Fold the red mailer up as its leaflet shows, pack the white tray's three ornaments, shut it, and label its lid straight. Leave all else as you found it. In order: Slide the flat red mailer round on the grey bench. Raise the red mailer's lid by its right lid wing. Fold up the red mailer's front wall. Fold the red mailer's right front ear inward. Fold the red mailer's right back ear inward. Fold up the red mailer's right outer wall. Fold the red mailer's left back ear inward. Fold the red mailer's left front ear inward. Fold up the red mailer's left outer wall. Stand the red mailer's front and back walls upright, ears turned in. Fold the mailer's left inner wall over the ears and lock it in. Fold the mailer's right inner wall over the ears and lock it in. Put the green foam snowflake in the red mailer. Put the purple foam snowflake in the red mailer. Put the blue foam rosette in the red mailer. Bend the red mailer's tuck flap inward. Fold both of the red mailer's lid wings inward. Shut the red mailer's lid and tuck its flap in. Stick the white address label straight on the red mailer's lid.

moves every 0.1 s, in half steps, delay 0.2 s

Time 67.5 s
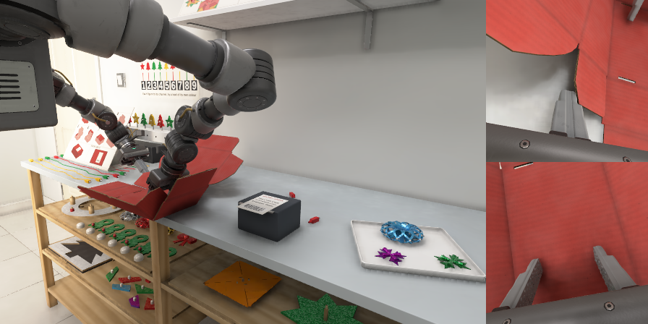C512 R436582477459586530559500581070e504493417 L411578538563568462448500415000e338494514

L503454443500478500500
R502516499 L525454443500478500500
L540464445500476500500
L551480450500476500500
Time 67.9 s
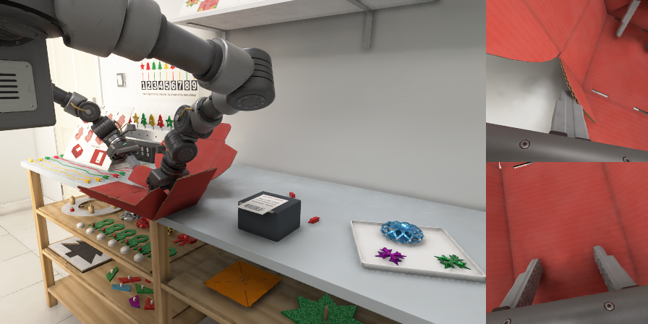C512 R436582477459586530559500581070e504493417 L409570527567568472461500408000e318488516

R502516499 L557498457497478499500
L565516468497480499500e537524498
L562530481500482500500e545526496
L540526491500488500500
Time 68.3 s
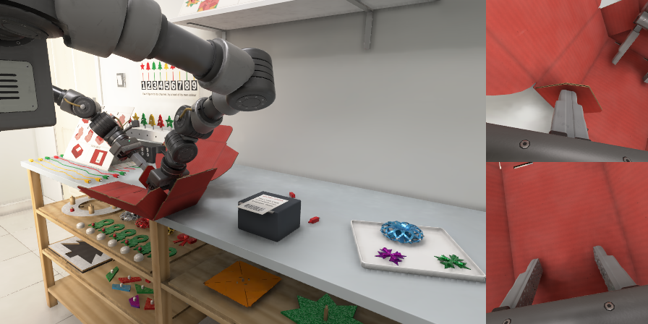C512 R436582477459586530559500581070e504493417 L418566518571568482475500403000e315488516

L511506499500496500500
L477466507500508500500
L453432514500514500500
L447410515500514500500
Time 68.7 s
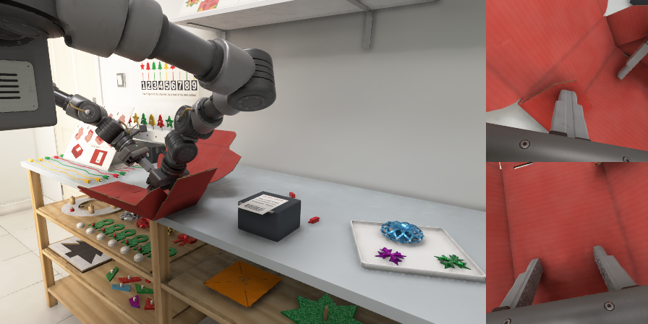C512 R436582477459586530559500581070e504493417 L426569515572568488483500401000e321492515

L448412508500512500500
L434448488
L413492469498504501500
L402518459498504501500
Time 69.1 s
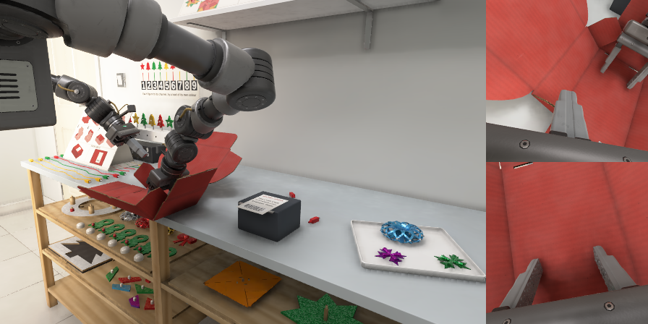C512 R436582477459586530559500581070e504493417 L415552516571568482475501403000e311480517

L405522462
L440516474
L480506492
hold
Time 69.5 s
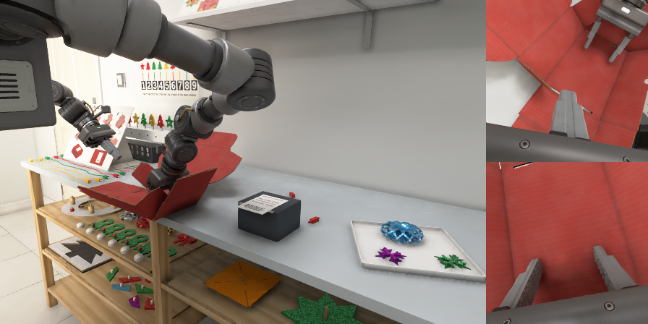C512 R436582477459586530559500581070e504493417 L395554508571568481473501404000e292479512

hold
hold
hold
hold
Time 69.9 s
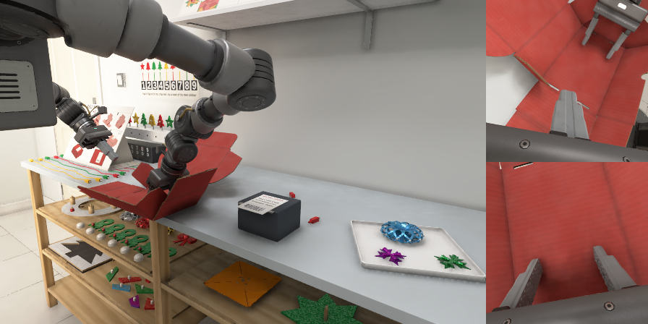C512 R436582477459586530559500581070e504493417 L395554508571568481473500404000e290480511

L502504504
hold
L502502504
hold
hold
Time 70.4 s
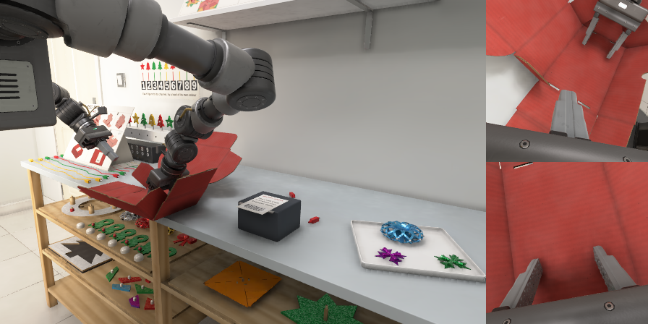C512 R436582477459586530559500581070e504493417 L395555508571568480473500404000e290480511

L461510484e464492486
L421520466
L398524456
L401528453500502500500
L418538447
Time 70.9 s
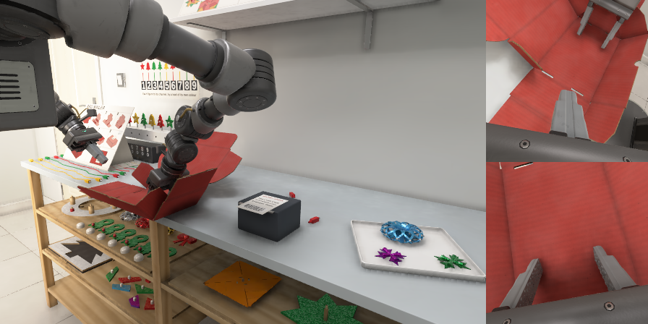C512 R436582477459586530559500581070e504493417 L384557503570568481473500404000e283479509

L437552435498502501500
L460566428
L483572428
L516568456
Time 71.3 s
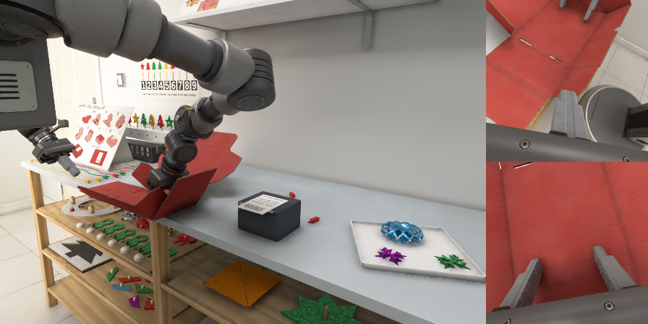C512 R436582477459586530559500581070e504493417 L368566491570568480472500404000e269481500

L542556490e553540525
L549520523e547514528
L544484541500500500500e534492523
L544460543
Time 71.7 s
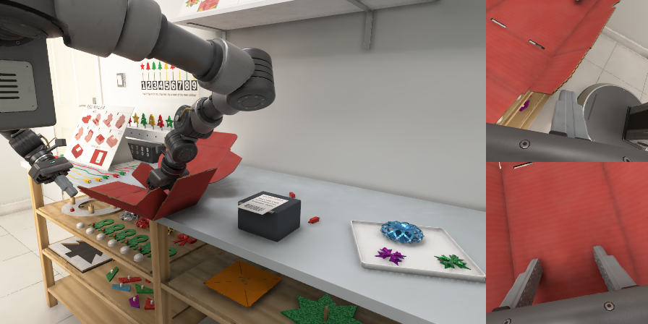C512 R436582477459586530559500581070e504493417 L372578484570568479472500404000e274490501

L550456533
L559458516
L567464500
L569478482
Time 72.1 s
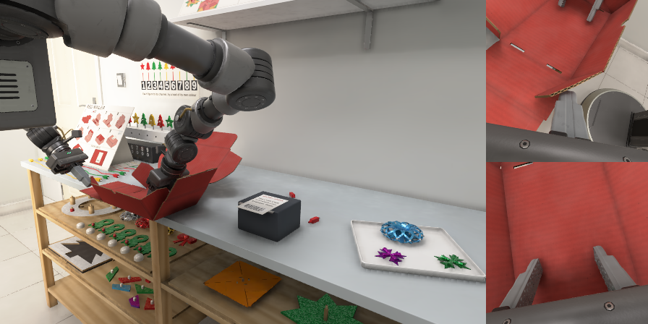C512 R436582477459586530559500581070e504493417 L382571491570568480472500404000e280487505

L566490467
L557508452
L544516449e547526510
L525516465
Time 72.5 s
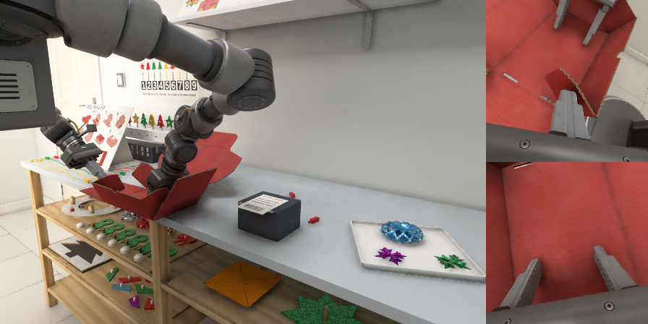C512 R436582477459586530559500581070e504493417 L394567487570568479472500404000e291488510

L506502490
L488472521
L474440542
L469422542499498498500
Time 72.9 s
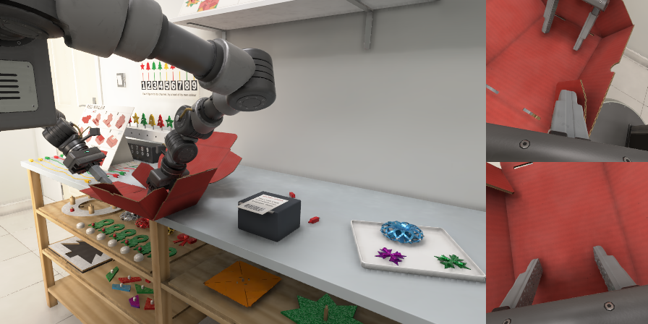C512 R436582477459586530559500581070e504493417 L399568481570568480472500404000e297492511

L469424528497494495500
L467458519494486487500
L461498512490478480500
L459524511489476478500
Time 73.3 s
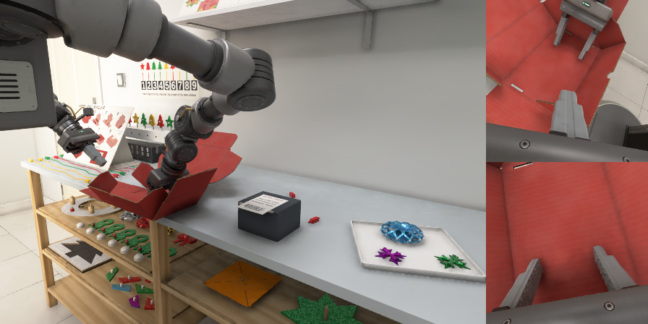C512 R436582477459586530559500581070e504493417 L393553488573566481475500403000e287482510

L457530512490474476500
L457532512490474476500
L456532510491474478500
L456530510491474478500
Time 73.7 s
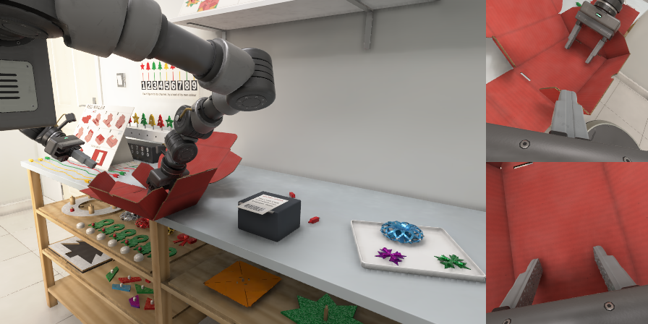C512 R436582477459586530559500581070e504493417 L384557490585552491492496400000e273487501

L460528509491476478500
L474520506493484486500
L491508504
hold
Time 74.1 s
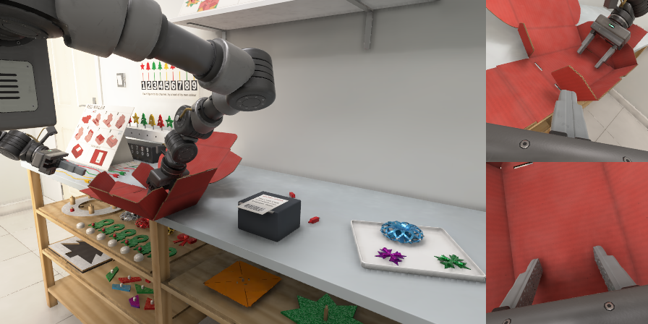C512 R436582477459586530559500581070e504493417 L375563491592538503508489401000e265493493

hold
hold
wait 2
L503502501
hold
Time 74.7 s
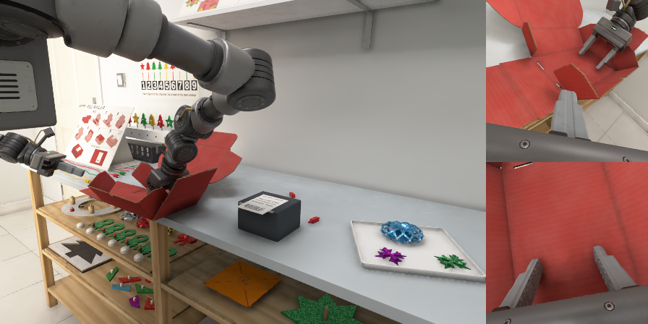C512 R436582477459586530559500580070e504493417 L375563492593537504509488401000e264494492

hold
L501500502
hold
L501514502498494496500e510514502
L501542497496484487500e521548497
L499562494492476479500
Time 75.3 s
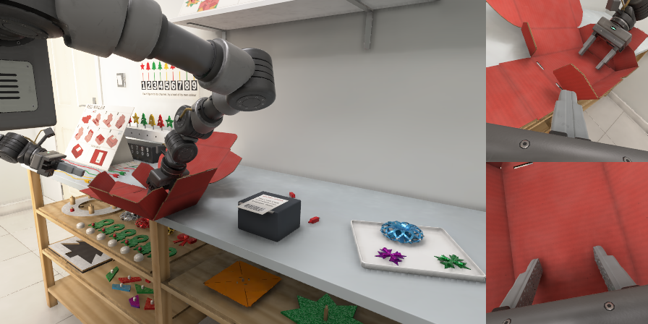C512 R436582477459586530559500580070e504493417 L375563492593538504509488401000e264494492

L496568493490472476500
L502572495490474476500
L512584496492476479500
L526582507494482487500
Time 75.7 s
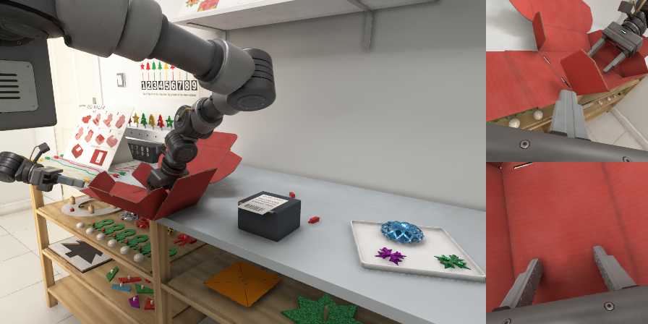C512 R436582477459586530559500580070e504493417 L375573491595526516521482404000e269507490

L541568524
L539532539499496498500
L521492539
L502458530499500503500e487460529
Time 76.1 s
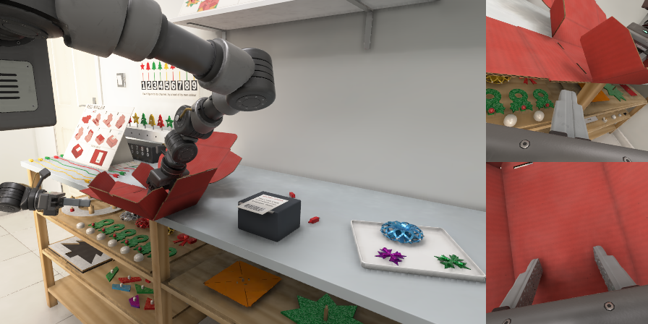C512 R436582477459586530559500580070e504493417 L379589492595518526530475408000e279525483

L494440519499500507500
L500436509500506513500
L509438500504516518500
L520446495507524519500
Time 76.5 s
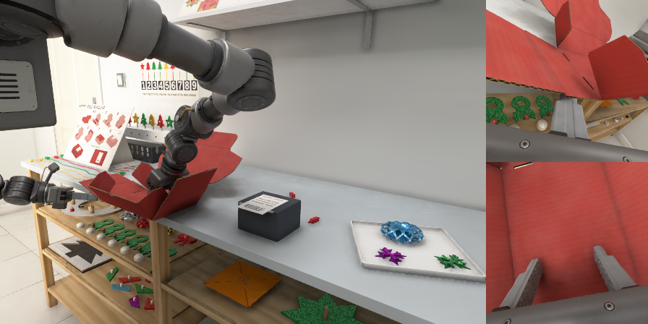C512 R436582477459586531560500580070e504493417 L382583498594519527531475408000e279520488

L528454489507530519500
L538462486507532519500
L547470486509532518500
L553480485509532518500
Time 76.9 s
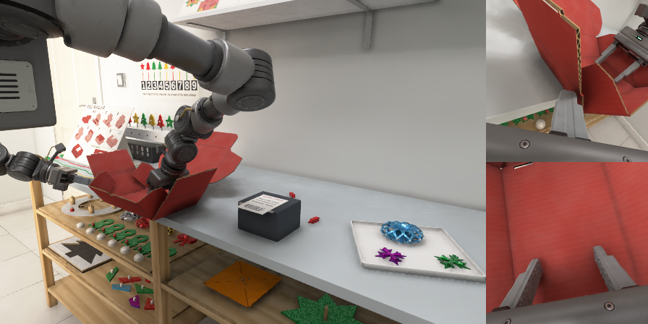C512 R436582477459586531560500580070e504493417 L385572497594531514520482404000e275506495

L556488483511532517500e553470543
L556500479510528515500
L558512474507522514500
L546516475504514512500
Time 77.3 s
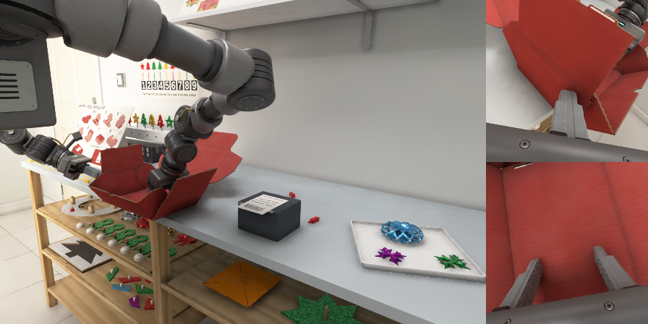C512 R436582477459586531560500580070e504493417 L394567493590543496500491400000e282499503

L529508486
L497498504498496496500
L466490521493482486500
L442494531490472480500
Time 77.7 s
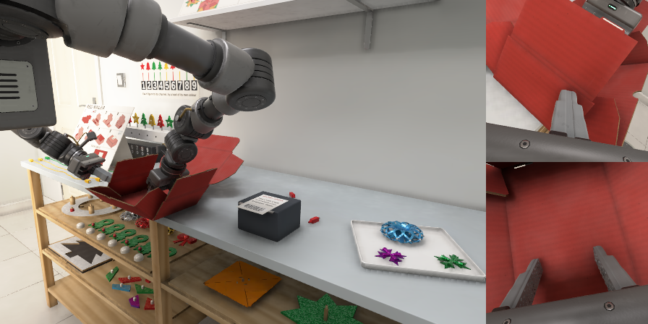C512 R436582477460586531560500580070e504493417 L402569489585551488490494401000e291498507

L433504531489468478500
L431506509488470481500
L429502479490474485500
L439492457498488492540e452498466
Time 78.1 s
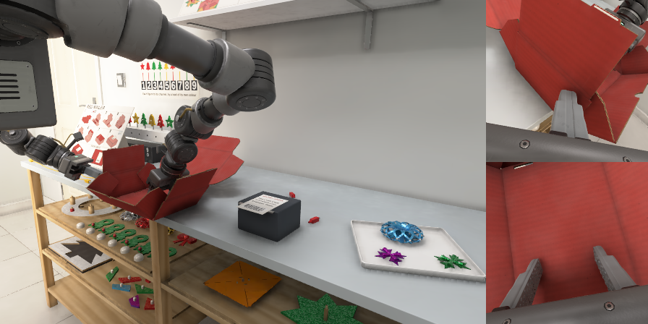C512 R436582477459586531560500580070e504493417 L392568494592540500505489401000e280501501

L458484447506504504540
L483478457513516513540
L506480471518524518540
L516482483520528522540
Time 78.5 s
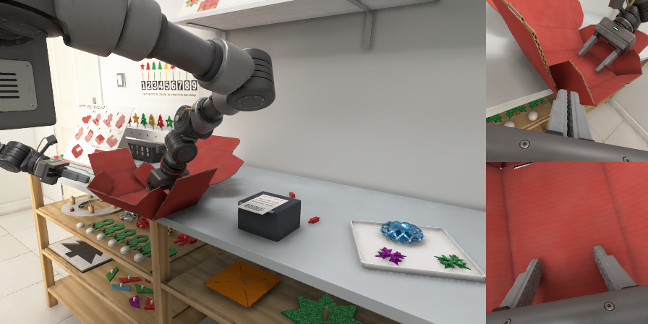C512 R436582477459586531560500580070e504493417 L380566487593536508514486402010e270500494

L519482488518530522540
L517482489518528522526
L519482488518528522500
L519482488517528521500
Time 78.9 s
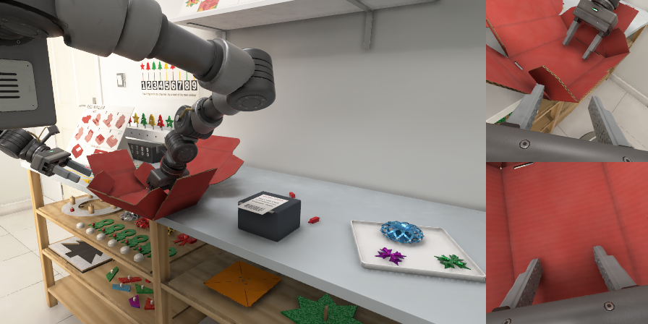C512 R436582477459586531560500580070e504493417 L382562482588548497496501400068e270493497

L520482490517528521500
L522484489518528522500
L523484489518528522500e567462545
L529484486518528522500e584460548
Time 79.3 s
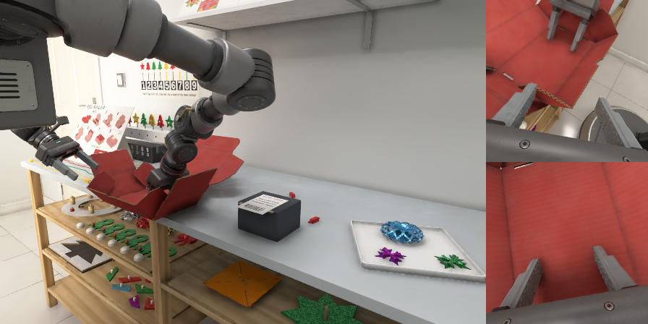C512 R436582477459586531560500580070e504493417 L385558479578562488475512404079e276487503

L532486484518526522500e595460547
L546490480519526520500e618462545
L563498469516524519500
L582508462512518514500
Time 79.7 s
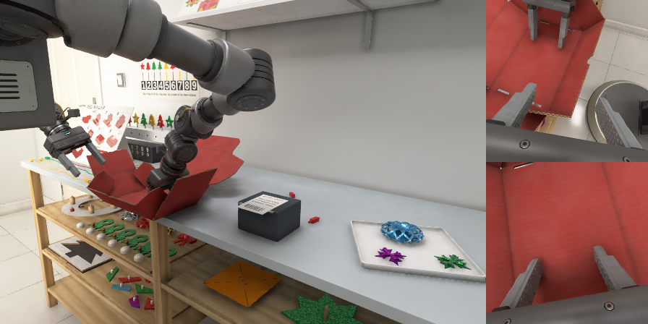C512 R436582477459586531560500580070e504493417 L391555475564575483455519413079e292480512

L592518457
L576518465
L539510481500500500500
hold
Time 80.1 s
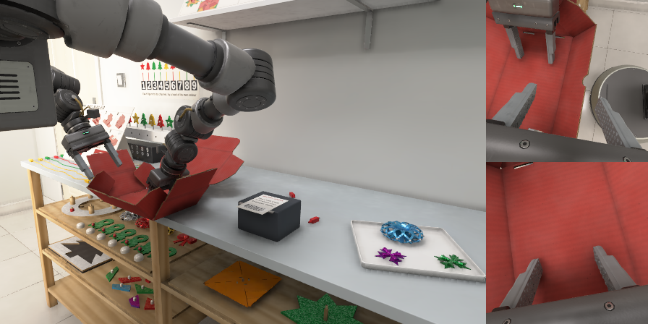C512 R436582477459586531560500580070e504493417 L406556468554582482442521421079e322477518

hold
hold
L501502502
L500504500502500499500
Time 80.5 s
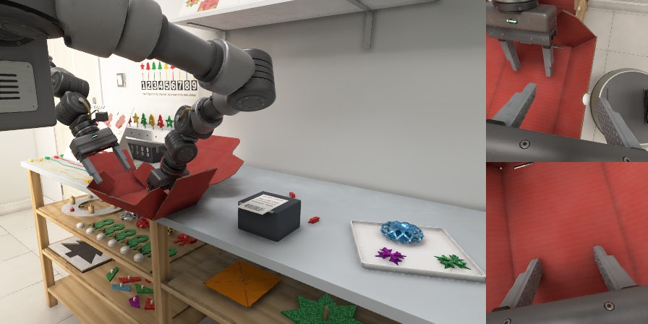C512 R436582477459586531560500580070e504493417 L411557465554582482442521421079e329478518

L492508493513500491500
L486516485522502482500
L491540491522502482500e464576486
L504566509516500488500
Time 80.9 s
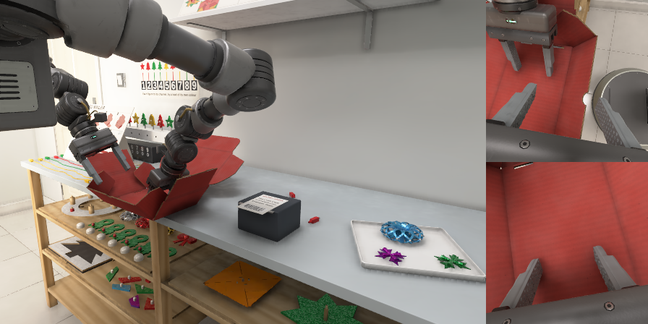C512 R436582477459586531560500580070e504493417 L410557465556581485443525422079e329480518

L516582523508500494500
L518582527504500498460
L512550521498500501460
L507520510495500503460
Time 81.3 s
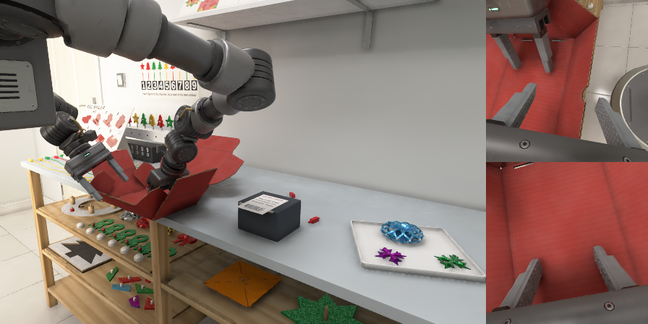C512 R436582477459586531560500580070e504493417 L411569465564577494445540427079e322497514

L504502504493500504460
L504500503494500505460
L503498505496500504460
L502500504496500504466
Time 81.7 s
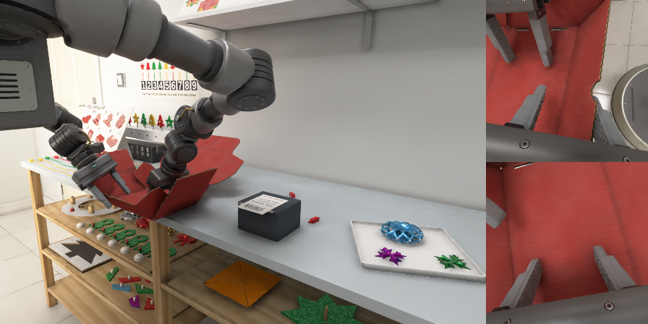C512 R436582477459586531560500580070e504493417 L412576467562578492444537426048e322500513

L502500504494500505500
L504500503493500504500
hold
L504500503498500501500
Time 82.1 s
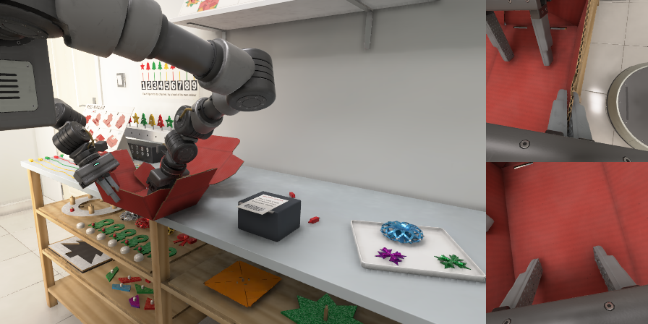C512 R436582477459586531560500580070e504493417 L412576468560580489443532424003e324498513

hold
hold
R515476486
R527434478e532444484
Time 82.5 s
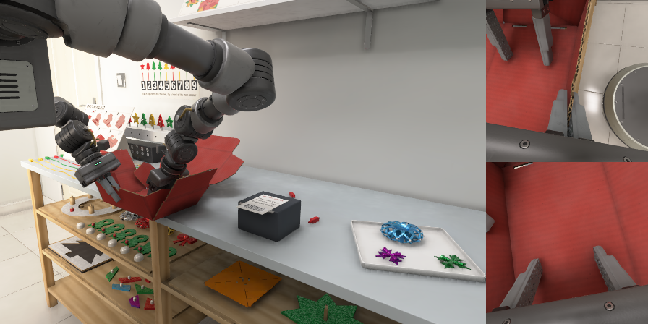C512 R436582477459586531560500580070e504493417 L412575468558580488443530424002e325497514

R523398484
R511392490
R501386497 L502500504496500502500
R501396502499500503506 L505500511492500506500
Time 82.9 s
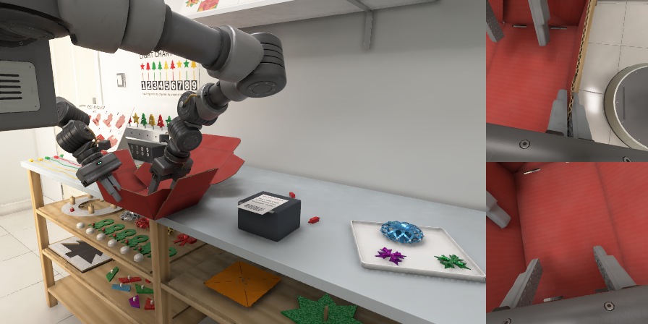C512 R440571475460586530560500580070e509484414 L413575468559580488443530424002e325497514

R517440516504502513500 L511500517488500508500
R535488530509506527500 L514500515488500508500
R545512538512508534500 L515500513488502508500
R548514539515508535500 L513500513490502507500
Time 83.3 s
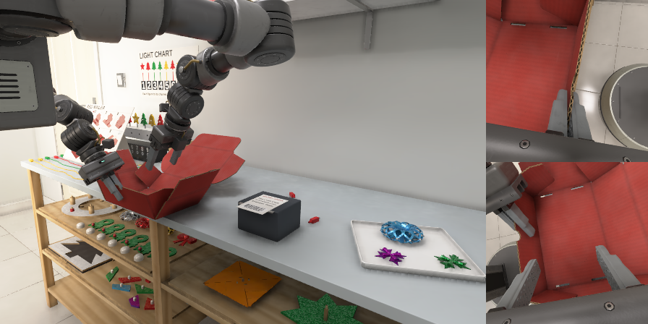C512 R441551476457585532560500580076e513472411 L414575470556581484442525422002e327495515

R544512541517508534500 L510500515490502507500
R544512541514508533500 L509500513488500508500
R544512541514508533500 L510500515488500508500
R548514539515510535500 L512500514488500508500
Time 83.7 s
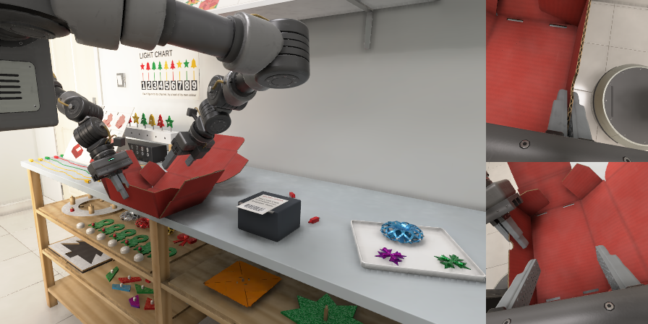C512 R451553484441569542564508577076e518484401 L417575473551583478440516422002e330492515

R548514539515510535500 L513500513490500507500
R548512539514510533500 L513500513490500507500
R546510540516508532500 L509500513488502508500
R545510536515508531500 L509500513488502508500
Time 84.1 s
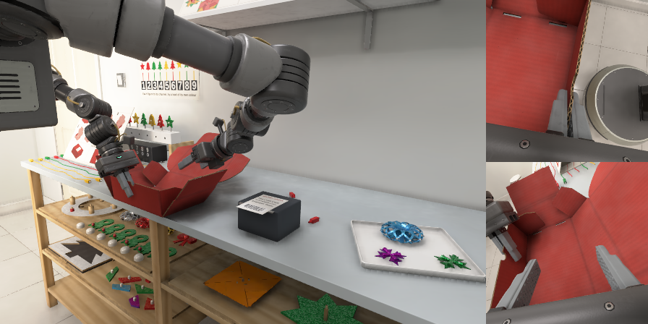C512 R461556492429548552565516574076e517495397 L419575476546584471439506421002e334490515

R527506523510506520500 L506500508e513492500
R511504508 Le507492501
L500500500
hold
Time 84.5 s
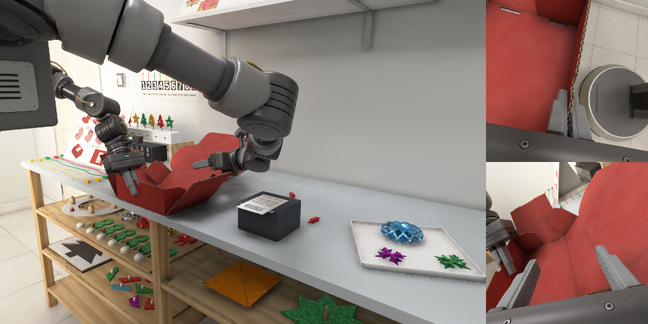C512 R469558498424529558565523573076e512505398 L421575478542584466438498421002e338488515

hold
hold
L499500498
hold
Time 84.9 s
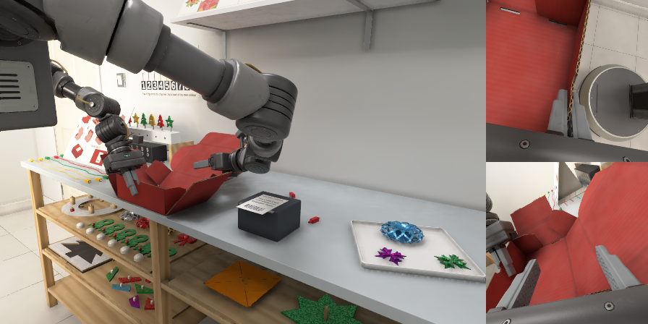C512 R469558499424527559565523572076e511506398 L421575479542584466438498421002e338487515

hold
hold
R479526503
R457548508498500501500
R444542517
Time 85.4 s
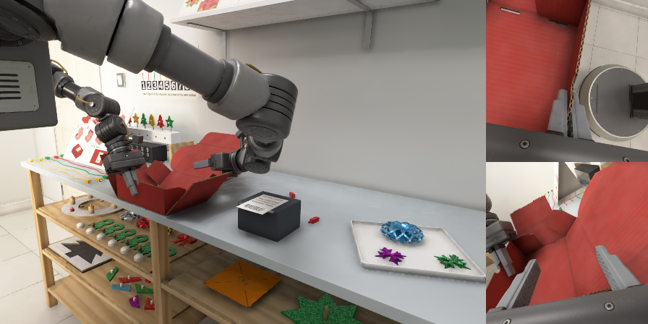C512 R469558499424527559565523572076e511506398 L421575478542584466438498421002e338487515

R440518523 L501500502
R444504508
R452500484500500500500
R467494469504500498500
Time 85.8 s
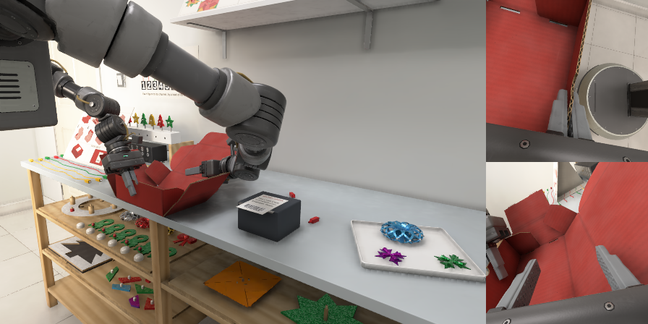C512 R462564502424528559565523572076e506510403 L420575478541584464437497422002e338487516

R471496463506496495500
R468500462512494492500
R467504465513494489500
R464510464513494489500
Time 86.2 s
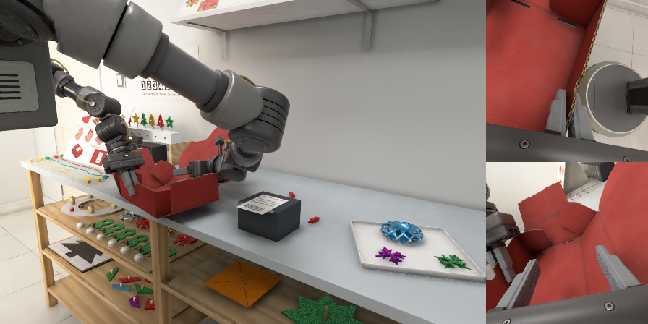C512 R453563498425528559565520573076e508511398 L420575478539584463436497423006e339487515

R466512463513494491500
R466520463513494491500
R468522467512494492492
R479520479507496496500
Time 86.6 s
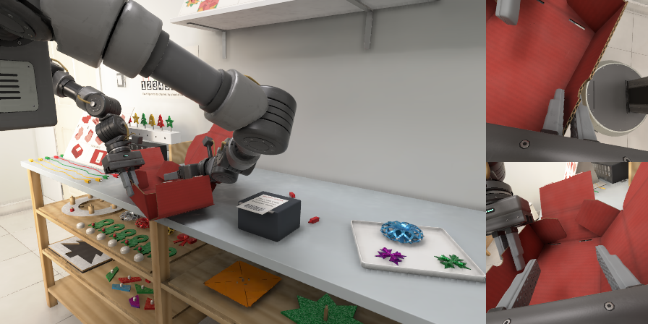C512 R447564491425528560564507577076e511511393 L419575478538585463435496424010e339487515

R486516489503498501483
R489514496
R490512498499498503477
R493512499
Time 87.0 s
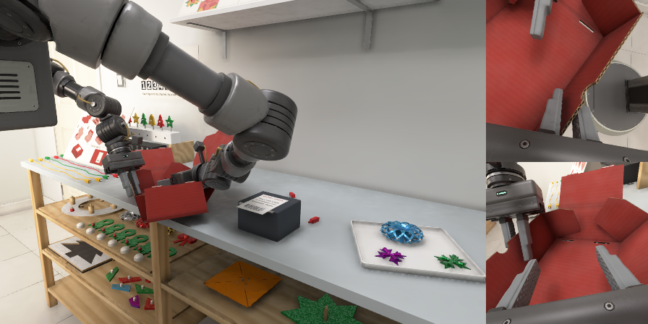C512 R444567487425528560562499578076e510513391 L419575478538585463435496424014e339487515

R495510498499500503486
R494508496
R494508496 L512496505502488495521
R496508496
